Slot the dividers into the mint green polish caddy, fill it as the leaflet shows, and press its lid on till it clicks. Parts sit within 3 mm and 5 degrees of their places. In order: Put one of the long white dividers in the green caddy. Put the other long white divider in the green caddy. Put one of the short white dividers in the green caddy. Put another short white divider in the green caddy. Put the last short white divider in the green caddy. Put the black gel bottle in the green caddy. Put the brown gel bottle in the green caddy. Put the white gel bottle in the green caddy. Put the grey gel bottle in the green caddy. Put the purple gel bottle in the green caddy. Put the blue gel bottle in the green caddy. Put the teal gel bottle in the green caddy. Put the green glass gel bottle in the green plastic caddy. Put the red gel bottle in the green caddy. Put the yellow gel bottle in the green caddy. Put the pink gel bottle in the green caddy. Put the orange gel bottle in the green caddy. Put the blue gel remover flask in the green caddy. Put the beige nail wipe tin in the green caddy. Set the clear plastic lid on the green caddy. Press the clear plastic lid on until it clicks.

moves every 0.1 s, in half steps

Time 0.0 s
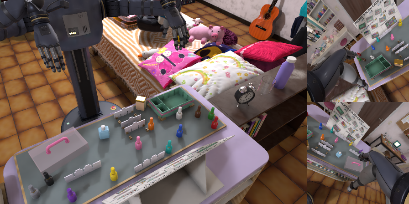C543 R410624440500600500549500413096t515488623i521606624m504606625r487607622l472604602e325607442 L520623480500600500451500587096t515512623i521394624m504394625r487393622l472396602e526619567

hold
B500500505
B500500517
B500500535
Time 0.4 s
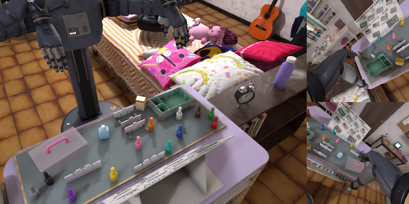C543 R412624440500600500551500414096t515488623i521606624m504606625r487607622l472604602e327607441 L522623483500600500449500586096t515512623i521394624m504394625r487393622l472396602e526619570

R505500503 L504500505 B500500550
B500500560
L504500505 B500500566
B500500568
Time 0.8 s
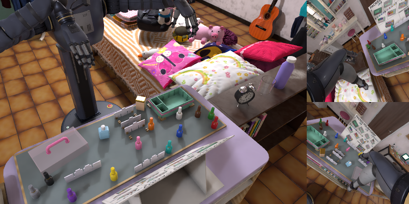C543 R436624448500600500567500426096t515488623i521606624m504606625r487607622l472604602e350607432 L536623512500600500433500574096t515512623i521394624m504394625r487393622l472396602e523619594

B500500564
B500500555
B500500542
B500500526
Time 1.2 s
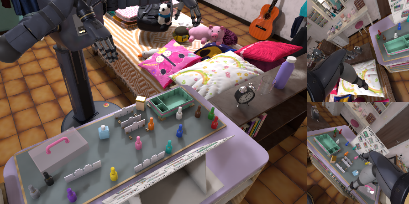C543 R454624457500600500578500437096t515488623i521606624m504606625r487607622l472604602e372607428 L542623536500600500422500563096t515512623i521394624m504394625r487393622l472396602e516619617

R497500497 L496500495 B501500509
R495500497 L496500493 B510500496
R496500495 B524500485
B539499477
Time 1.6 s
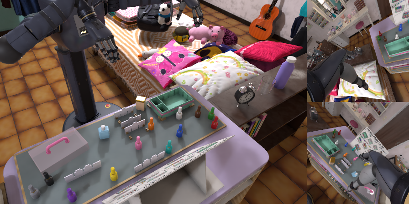C543 R455624452500600500576499436096t515488623i521606624m504606625r487607622l472604602e376607425 L545622529500600499424501564096t515512623i521394624m504394625r487393622l472396602e520619613

B549499471
R508506491 L508506491 B555498470
B554499470
B548499474
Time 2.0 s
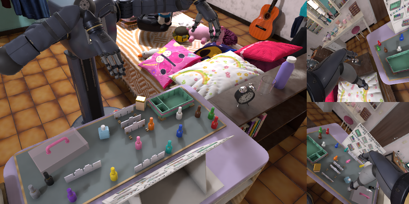C543 R464625429500600501570501429096t515488623i521606624m504606625r487607622l472604602e380608412 L560623498500600500430500571096t515512623i521394624m504394625r487393622l472396602e541619586

B537499479
B522500487
R496496507 L496496507
L495494512
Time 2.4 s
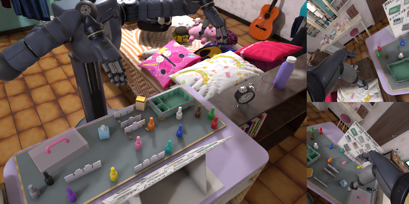C543 R466625422500600501568501427096t515488623i521606624m504606625r487607622l472604602e382608405 L564623487500600500432499573096t515512623i521394624m504394625r487393622l472396602e550619573

hold
hold
hold
hold
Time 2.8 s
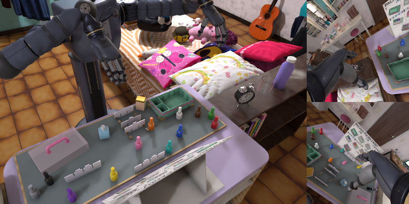C543 R465625422500600500568500427096t515488623i521606624m504606625r487607622l472604602e383607405 L564623488500600500432500573096t515512623i521394624m504394625r487393622l472396602e549619573

hold
hold
hold
hold
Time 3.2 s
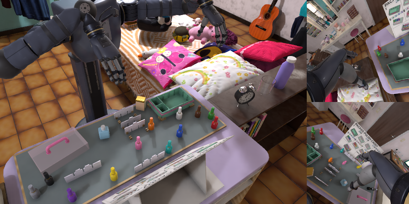C543 R465624423500600500568500427096t515488623i521606624m504606625r487607622l472604602e383607405 L564623488500600500432500573096t515512623i521394624m504394625r487393622l472396602e550619573

hold
Ri501500500r500495501
Rm501500500r500472499l501485506
Ri502500500m502500500r501440477l505454502
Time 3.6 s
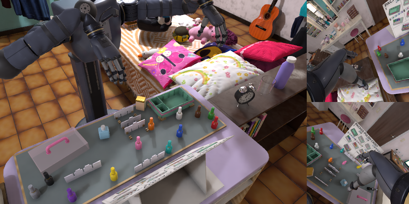C543 R465624423500600500568500427096t515488623i522605624m504606625r487588622l472596606e383607405 L564623488500600500432500573096t515512623i521394624m504394625r487393622l472396602e550619573

Rr502441452l507437478
Rr505466447l506452454
Rr503492467l504481457
Rr500499492
